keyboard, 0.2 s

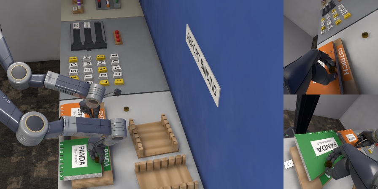R -180 1203 1254, 0 100 -1, -68 1 73, 19, tips 15 29 125, 24 64 126, 6 64 125, -10 40 66, -21 39 59. L -217 1204 1512, 0 100 0, 38 0 -92, 20, tips 15 -29 125, 24 -64 126, 6 -64 126, -10 -40 66, -21 -40 59. Base. Camera 2135, 0 58 81, 100 0 0

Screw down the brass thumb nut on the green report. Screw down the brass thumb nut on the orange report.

R> w1 e19 x17 thumb 1 7 -3 index 0 -4 -2 middle 0 -3 -1 ring 0 0 -2 little 0 0 -1 L> e19 x18 thumb 2 -15 -6 index -1 9 -3 middle 0 7 -4 ring 0 -1 -2 little 0 0 -2
